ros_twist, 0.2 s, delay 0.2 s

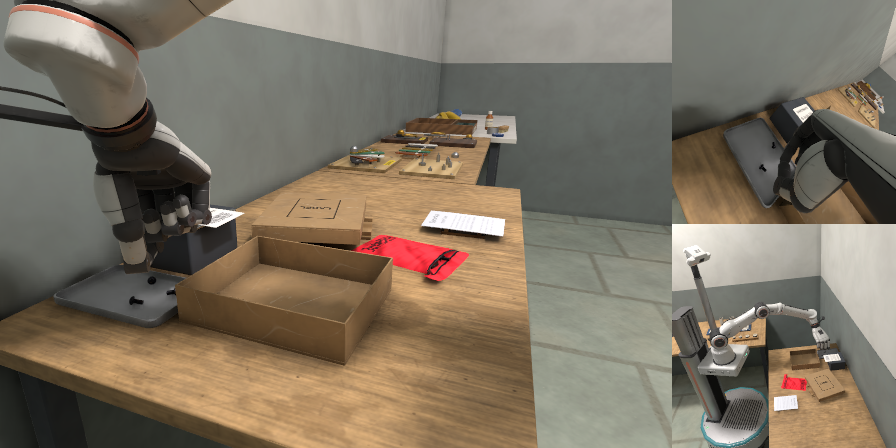R 775 282 53, -2 2 -100, 64 -77 -2, 0, tips 24 58 154, 26 75 156, 9 62 100, -14 57 90, -30 56 81. Base. Camera 303 551 283, 54 -78 -33, -82 -57 1

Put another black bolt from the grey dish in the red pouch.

twist: {linear: {x: 0.015, y: 0.019, z: -0.050}, angular: {x: -0.05, y: -0.10, z: -0.05}}
gripper: {position: 0.003}
thumb: {thumb_x: 0.000, thumb_y: 0.000, thumb_z: 0.000}
index: {index_x: 0.000, index_y: 0.000, index_z: 0.000}
middle: {middle_x: -0.002, middle_y: 0.000, middle_z: 0.012}
ring: {ring_x: 0.000, ring_y: 0.000, ring_z: 0.007}
little: {little_x: -0.001, little_y: 0.000, little_z: 0.005}
cmd_vel: {linear: {x: 0.000, y: 0.000}, angular: {z: 0.00}}
